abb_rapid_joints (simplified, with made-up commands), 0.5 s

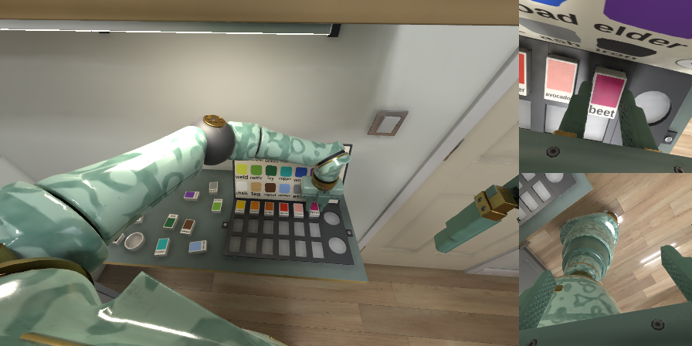R joints 108 49 -72 132 -111 131 -140, 294 -186 346, 0 0 -100, 0 -100 0, 110. L joints 83 5 -105 63 -117 84 -124, 509 17 39, 0 -1 -100, 34 -94 1, 29. Torso joints 427. Base. Head 24 46. Camera 112 33 565, 63 28 -72, 41 -91 0
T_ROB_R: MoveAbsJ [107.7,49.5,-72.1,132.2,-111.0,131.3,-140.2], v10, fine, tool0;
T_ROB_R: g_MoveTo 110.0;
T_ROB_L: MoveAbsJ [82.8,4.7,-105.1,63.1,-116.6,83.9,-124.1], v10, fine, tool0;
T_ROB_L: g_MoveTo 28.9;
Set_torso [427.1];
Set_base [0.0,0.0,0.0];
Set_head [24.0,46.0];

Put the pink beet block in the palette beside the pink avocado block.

T_ROB_R: MoveAbsJ [107.6,49.4,-72.1,132.2,-111.0,131.3,-140.2], v10, fine, tool0;
T_ROB_L: MoveAbsJ [81.7,3.9,-105.4,61.2,-116.3,83.6,-124.9], v20, fine, tool0;
T_ROB_L: g_MoveTo 0.9;
Set_base [0.1,0.1,0.0];
Set_head [23.9,45.9];
